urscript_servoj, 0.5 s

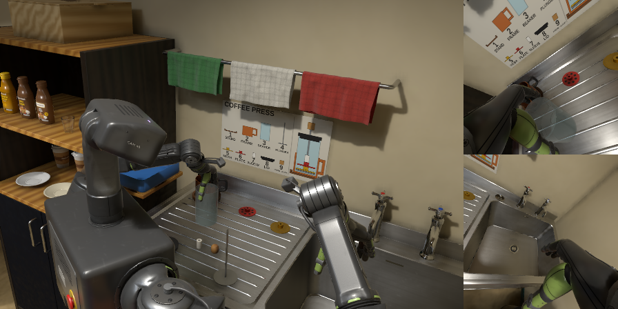R joints 88 58 -53 121 -105 102 -125, 437 -242 288, 0 0 -100, 100 0 0, 96, tips 15 -12 123, 21 106 124, 4 106 125, -13 107 122, -28 104 102. L joints 61 68 -54 106 49 -85 64, 512 405 128, 0 0 -100, -85 -53 0, 96, tips 15 12 123, 21 -106 124, 4 -106 125, -13 -107 122, -28 -104 102. Torso joints 460. Base. Camera -174 -671 832, 54 74 -40, 82 -57 4
servoj([1.5375, 1.0208, -0.9194, 2.1186, -1.8355, 1.7820, -2.1852]) # right
rq_move(0) # right
set_thumb([0.015, -0.012, 0.123]) # right
set_index([0.021, 0.106, 0.124]) # right
set_middle([0.004, 0.106, 0.125]) # right
set_ring([-0.013, 0.107, 0.122]) # right
set_little([-0.028, 0.104, 0.102]) # right
servoj([1.0670, 1.1824, -0.9391, 1.8495, 0.8507, -1.4906, 1.1215]) # left
rq_move(0) # left
set_thumb([0.015, 0.012, 0.123]) # left
set_index([0.021, -0.106, 0.124]) # left
set_middle([0.004, -0.106, 0.125]) # left
set_ring([-0.013, -0.107, 0.122]) # left
set_little([-0.028, -0.104, 0.102]) # left
set_torso([0.460])
set_base([0.000, 0.000, 0.0000])

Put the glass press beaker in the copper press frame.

servoj([1.0643, 1.1842, -0.9393, 1.8497, 0.8496, -1.4871, 1.1233]) # left
rq_move(69) # left
set_thumb([0.015, -0.007, 0.125]) # left
set_index([0.021, -0.090, 0.126]) # left
set_middle([0.004, -0.092, 0.125]) # left
set_ring([-0.013, -0.091, 0.122]) # left
set_little([-0.027, -0.093, 0.108]) # left
set_base([0.000, 0.000, -0.0002])
